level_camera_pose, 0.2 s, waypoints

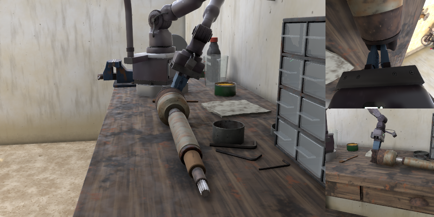R 42 191 1019, -43 90 3, -89 -42 -14, 9. Camera 1169, -1 25 97, 100 2 0
R511548505457590503411458486009

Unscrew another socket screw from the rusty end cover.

R511549505421561496440421486000
